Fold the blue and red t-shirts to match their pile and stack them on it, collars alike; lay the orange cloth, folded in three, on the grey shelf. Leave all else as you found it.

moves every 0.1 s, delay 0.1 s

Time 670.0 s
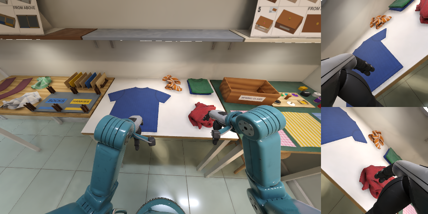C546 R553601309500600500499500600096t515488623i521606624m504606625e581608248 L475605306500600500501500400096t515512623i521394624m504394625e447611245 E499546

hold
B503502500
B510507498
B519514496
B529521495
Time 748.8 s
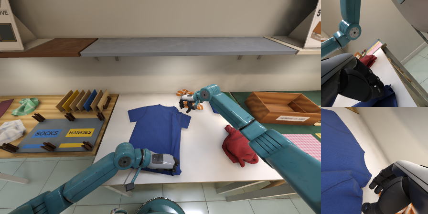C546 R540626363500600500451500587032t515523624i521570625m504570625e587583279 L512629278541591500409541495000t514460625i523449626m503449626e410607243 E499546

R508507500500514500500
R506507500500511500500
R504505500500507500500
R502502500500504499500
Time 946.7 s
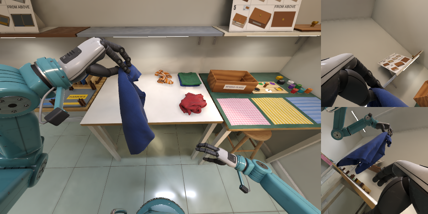C546 R551635296426558535448418525078t515500624i521593626m504593625e609595214 L475534318559558557459582460000t502459622i520460622m507444627e399586267 E499546

hold
hold
hold
hold
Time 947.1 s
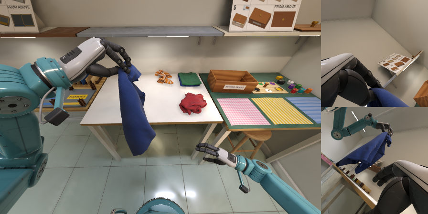C546 R551635296426558535448418525078t515500624i521593626m504593625e609595214 L475534318559558557459582460000t502459622i520460622m507444627e399586267 E499546

hold
hold
hold
hold
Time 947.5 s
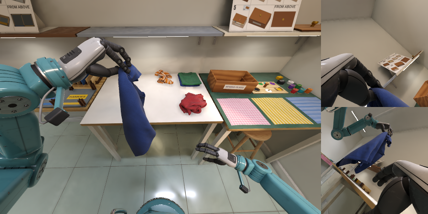C546 R551635296426558535448418525078t515500624i521593626m504593625e609595214 L475534318559558557459582460000t502459622i520460622m507444627e399586267 E499546

hold
hold
hold
hold
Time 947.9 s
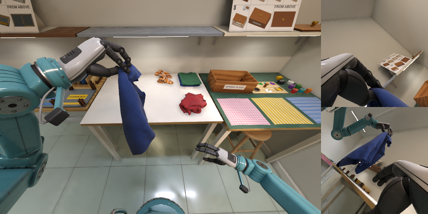C546 R551635296426558535448418525078t515500624i521593626m504593625e609595214 L475534318559558557459582460000t502459622i520460622m507444627e399586267 E499546

hold
hold
hold
hold
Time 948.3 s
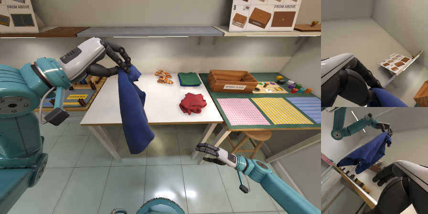C546 R551635296426558535448418525078t515500624i521593626m504593625e609595214 L475534318559558557459582460000t502459622i520460622m507444627e399586267 E499546

hold
hold
hold
hold
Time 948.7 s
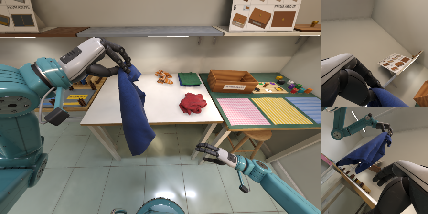C546 R551635296426558535448418525078t515500624i521593626m504593625e609595214 L475534318559558557459582460000t502459622i520460622m507444627e399586267 E499546

hold
hold
hold
hold
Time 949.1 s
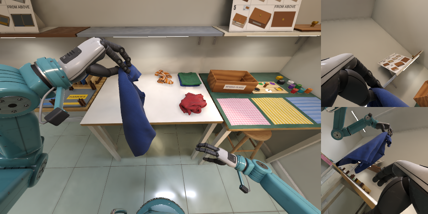C546 R551635296426558535448418525078t515500624i521593626m504593625e609595214 L475534318559558557459582460000t502459622i520460622m507444627e399586267 E499546

hold
hold
hold
hold
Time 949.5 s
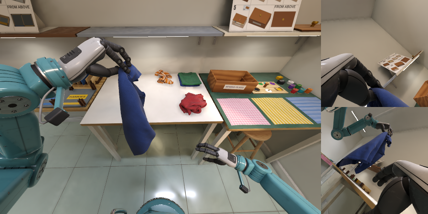C546 R551635296426558535448418525078t515500624i521593626m504593625e609595214 L475534318559558557459582460000t502459622i520460622m507444627e399586267 E499546

hold
hold
hold
hold
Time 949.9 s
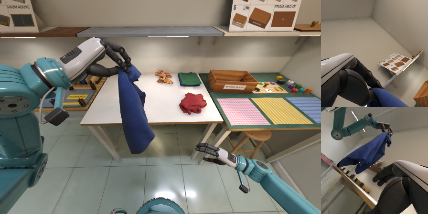C546 R551635296426558535448418525078t515500624i521593626m504593625e609595214 L475534318559558557459582460000t502459622i520460622m507444627e399586267 E499546

hold
hold
hold
R498499501498501503500 L501498502
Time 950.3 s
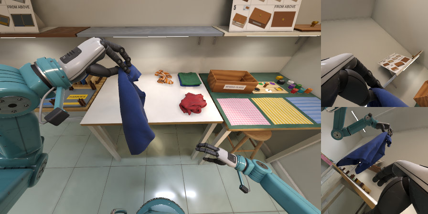C546 R551635296426558535448418525078t515500624i521593626m504593625e609595214 L475534318559558557459582460000t502459622i520460622m507444627e399586267 E499546

R496497502495502505500e494506498 L503497503
R494496503493502508500e490509497 L505495505501499500500
R492495503491502510500e486510496 L506494507
R491495504490503510500e484511495 L506493507
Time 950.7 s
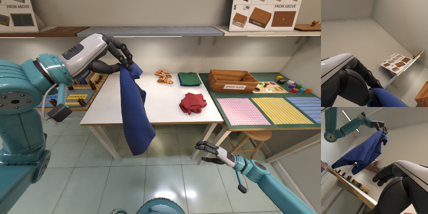C546 R548633297421552532458416535078t515500624i521593626m504593625e605598213 L477532320558557558459582460000t502459622i520460622m507444627e401585271 E499546

R491494504489503510500e484511495 L506493506500500499500
R491494503489503511500e484510495 L506493507
R492495503490503511500e483510495 L506493508
R491495503490503511500e483509495 L506493507501499500500
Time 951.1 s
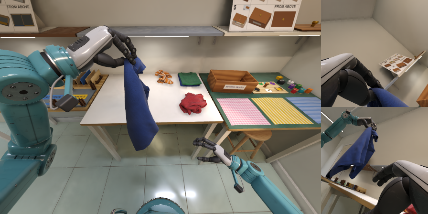C546 R544630298415544528474417550078t515500624i521593626m504593625e598603211 L480529323559557558460582460000t502459622i520460622m507444627e404583275 E499546

R491495504490503510500e486507495 L506493507
R491494504490503510500e486507495 L507493507501499499500
R490494504490503510500e484507494 L507493508
R490494504489503510500 L506493508
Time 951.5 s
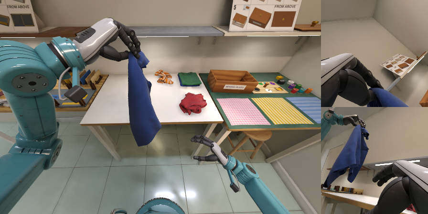C546 R540627300410535526488423563078t515500624i521593626m504593625e591606209 L483526326558556559461583460000t502459622i520460622m507444627e407581279 E499546

R490494503489503510500 L506493507
R490494503489503511500 L507493507
R490494504490503511500e489504495 L507492508501499499500
R490494504490503510500e485505494 L506492508
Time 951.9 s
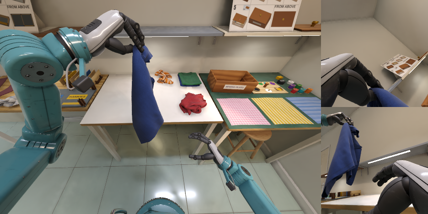C546 R535624301406524525503434575078t515500624i521593626m504593625e587607207 L486523329558555560461583461000t502459622i520460622m507444627e411578282 E499546

R490494503489502510500e487503494 L506493507
R490494503489502510500e492501495 L507493507
R490495503489503510500 L507492507
R490495503490503510500e489503494 L506493508500499500500
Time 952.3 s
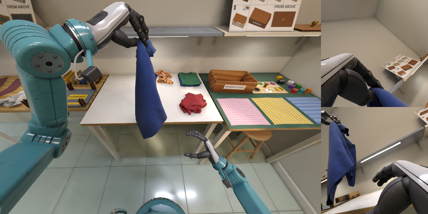C546 R531621303404514525515448584078t515500624i521593626m504593625e583608205 L489520333558555560462584461000t502459622i520460621m507444627e414576285 E499546

R490494503490503510500e485503493 L506493508
R490494503490503510500 L506493508501499499500
R490495503489503510500 L506492507
R490495503489503511500 L507493507
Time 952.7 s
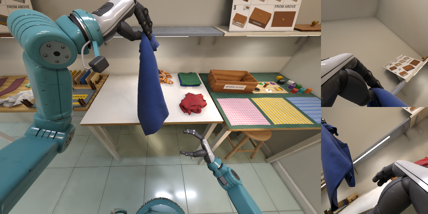C546 R526618304404503528525465590078t515500624i521593626m504593625e578609202 L491517336558554561463584461000t502459622i520460621m507444627e417573288 E499546

R491495503490503511500 L507493507
R490494503490503510500 L506493507
R490494503490504510500 L506494507501499499500
R490495502490504510500 L506494507
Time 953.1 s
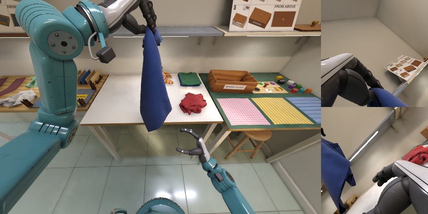C546 R522616306406493533534483593078t515500624i521593626m504593625e575609200 L494514339558553562463585461000t502459622i520460621m507444627e420571290 E499546

R491495502490503510500 L505493506
R493495502492502508500 L504494505
R495497501494501506500 L504497504
R497499501497501503500 L502498502
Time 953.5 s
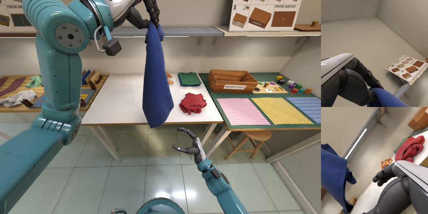C546 R519614307409485538538499592078t515500624i521593626m504593625e573609199 L496512342558553562464585461000t502459622i520460621m507444627e422569292 E499546

hold
hold
hold
hold
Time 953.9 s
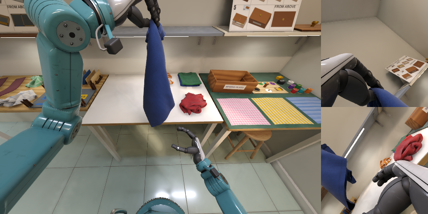C546 R519614307409485538539500592078t515500624i521593626m504593625e573609199 L496512342558553562464585461000t502459622i520460621m507444627e423568292 E499546

hold
hold
hold
hold
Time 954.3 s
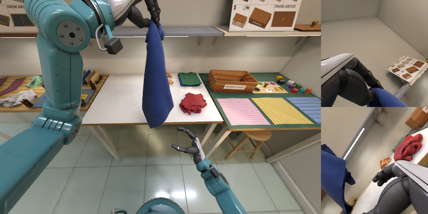C546 R519614307409485538539500592078t515500624i521593626m504593625e573609199 L496512342558553562464585461000t502459622i520460621m507444627e423568292 E499546

hold
hold
hold
hold
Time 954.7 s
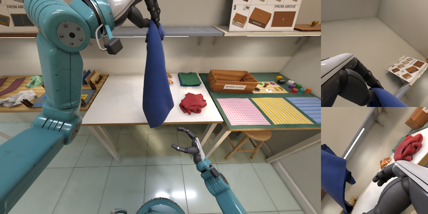C546 R519614307409485538539500592078t515500624i521593626m504593625e573609199 L496512342558553562464585461000t502459622i520460621m507444627e423568292 E499546

hold
hold
hold
R494499503t500502500m500498500
R487498507t500508500i500494500m500492500
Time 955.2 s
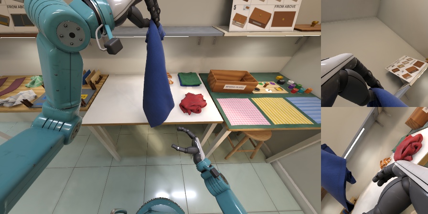C546 R518613308409485538539500592078t515500624i521593626m504593625e572609200 L496512342558553562464585461000t502459622i520460621m507444627e423568292 E499546

R481497511t500512500i500489500m500488500
R476497513t500511500i500489500m500489500
R474496513t500504500i500496500m500495500
R473496513t500503500i500497500m500498500
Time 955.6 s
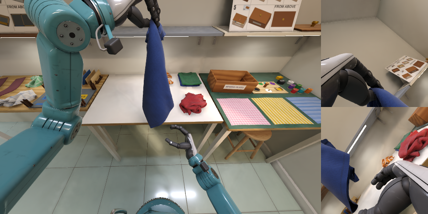C546 R509612313409485538539500592055t515511624i521582626m504581625e567612206 L496512342558553562464585461000t502459622i520460621m507444627e423568292 E499546

R473496513t500505500i500497500m500498500
R473496512t500501500i500498500m500499500
R474495511t500504500i500497500m500498500
R474496511t500499500i500500499m500501500
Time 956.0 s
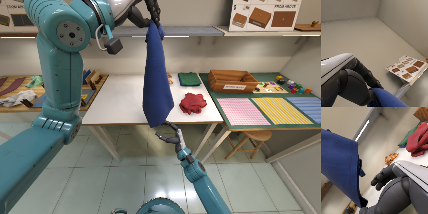C546 R497610318409485538539500592051t515514624i521580626m504580625e559614212 L496512342558553562464585461000t502459622i520460621m507444627e423568292 E499546

R479497509
R485497505i500501500m500501500
R493498502
hold
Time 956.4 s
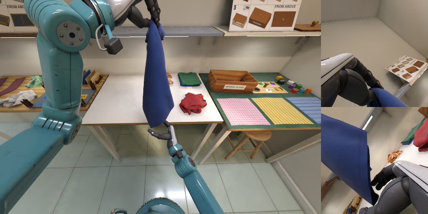C546 R490609321409485538539500592052t515513624i521580625m504581625e554614215 L496512342558553562464585461000t502459622i520460621m507444627e423568292 E499546

hold
R500499500t500502500i500498500m500499500
R500498500t500505500i500495500m500495500
R500497500i500495500
R500497500t500505500i500495500m500495500
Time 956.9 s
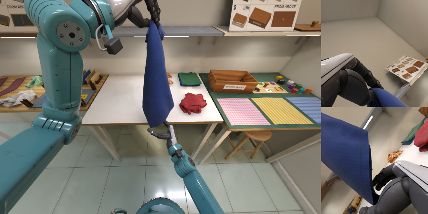C546 R490608321409485538539500592045t515517624i521576626m504577625e555614216 L496512342558553562464585461000t502459622i520460621m507444627e423568292 E499546

R499497499t500504500i500495500m500495500
R499497499t500504500i500495500m500495500
R500498500t500504500i500495500m500495500
Rt500504500i500495500m500496500
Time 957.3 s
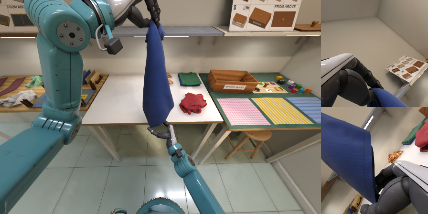C546 R490607321409485538539500592035t515521624i521571626m504571625e555614216 L496512342558553562464585461000t502459622i520460621m507444627e423568292 E499546

Rt500504500i500494500m500496500
Rt500505500i500494500m500496500
Rt500505500i500494500m500496500
Rt500505500i500494500m500496500
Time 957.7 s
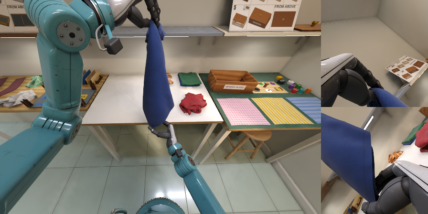C546 R490607321409485538539500592024t515526625i521564626m504567625e555614216 L496512342558553562464585461000t502459622i520460621m507444627e423568292 E499546

Rt500505500i500494500m500496500
Rt500505500i500494500m500496500
Rt500505500i500494500m500496500
Rt500505500i500494500m500495500
